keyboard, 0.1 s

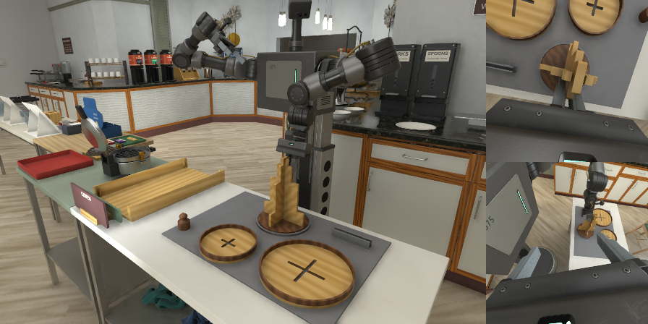R -31 8 1383, 58 62 -53, -46 -29 -84, 110. L 147 389 961, -21 94 -25, -76 0 65, 8. Base. Camera 561, -1 33 94, 100 2 0

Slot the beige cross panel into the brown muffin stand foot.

L> f1 s1 x8
